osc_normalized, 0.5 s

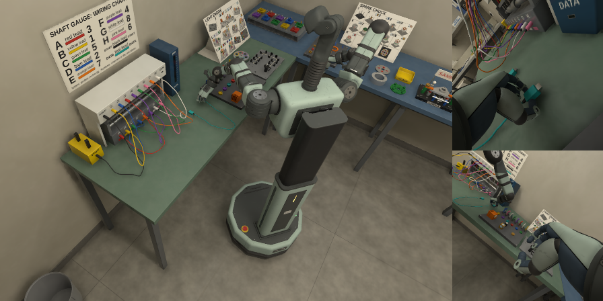R 393 -299 1102, 5 42 -91, 67 66 34, 14, tips 14 21 90, 14 58 91, 6 37 62, -8 34 55. L 533 329 868, 9 8 -99, 56 -83 -1, 7, tips 15 -25 90, 16 -50 92, 6 -38 53, -8 -36 47. Base. Camera -758 701 2106, 57 -25 -79, -31 -95 8

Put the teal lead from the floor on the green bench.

[0.000, 0.000, 0.000, 0.000, 0.000, 0.000, 0.66, 0.000, 0.000, 0.000, 0.000, 0.000, 0.000, 0.000, 0.000, 0.000, 0.000, 0.000, 0.000, -0.005, 0.008, 0.001, 0.000, 0.000, 0.000, 1.00, 0.000, 0.000, 0.000, 0.000, 0.000, 0.000, 0.000, 0.000, 0.000, 0.000, 0.000, 0.000, 0.000, 0.000, 0.000]
